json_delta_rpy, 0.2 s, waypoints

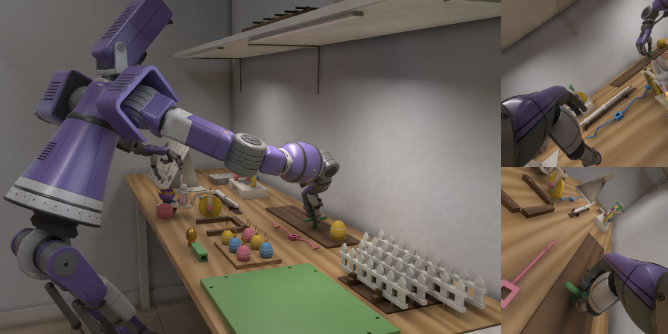R 549 -425 48, 19 -9 -98, 45 90 0, 12, tips 15 31 125, 24 58 126, 7 59 125, -10 40 66. L 448 212 136, 34 -24 -91, -75 51 -42, 75, tips 15 -1 124, 24 -92 125, 7 -92 125, -10 -40 66. Base. Camera -693 -1308 476, 72 68 -17, 69 -73 0

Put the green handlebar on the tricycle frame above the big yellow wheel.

{"right": {"position": {"x": 0.0, "y": -0.1, "z": -0.2}, "grip": 0.00, "thumb": {"thumb_x": 2.0, "thumb_y": 14.9, "thumb_z": -4.0}, "index": {"index_x": -1.1, "index_y": -4.4, "index_z": -2.1}, "middle": {"middle_x": -1.1, "middle_y": -6.9, "middle_z": -1.9}, "ring": {"ring_x": 0.0, "ring_y": 0.0, "ring_z": -5.8}}, "left": {"position": {"x": -0.6, "y": -0.9, "z": -0.1}, "rotation": {"roll": 0.1, "pitch": 0.1, "yaw": -0.5}, "grip": 0.77, "thumb": {"thumb_x": 0.1, "thumb_y": 0.0, "thumb_z": 0.0}, "index": {"index_x": -0.2, "index_y": 0.4, "index_z": -0.1}, "middle": {"middle_x": 0.0, "middle_y": -0.2, "middle_z": 0.0}, "ring": {"ring_x": 0.0, "ring_y": 0.0, "ring_z": 0.1}}, "base": {"forward": -0.2, "left": -0.1, "turn_left": 0.0}}
